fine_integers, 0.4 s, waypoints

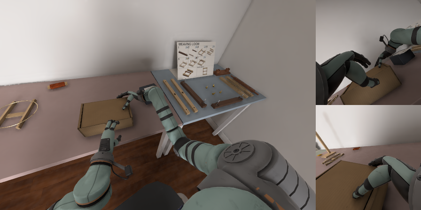R 598 -140 86, 1 86 -51, 100 -5 -6, 81, tips 15 -8 102, 18 89 104, 3 89 105. L 422 -67 122, 57 -48 -66, -69 15 -71, 45, tips 13 -10 105, 17 -68 106, 4 -68 105. Base. Camera 175 -49 531, 52 -44 -73, -54 -83 11
59832,-13981,8590,-16518,-15121,-8764,8060,1500,-841,10220,1793,8942,10374,306,8938,10497,42241,-6660,12228,-15213,22088,-11621,4530,1274,-1036,10453,1737,-6834,10553,356,-6819,10529,0,0,0

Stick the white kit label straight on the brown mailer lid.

60474,-15370,11939,-16883,-15593,-9047,5664,1302,706,10494,1790,7152,10517,307,7575,10494,42335,-6690,12188,-15215,22091,-11620,4585,1276,-1028,10453,1735,-6889,10555,369,-6850,10514,3,7,-1
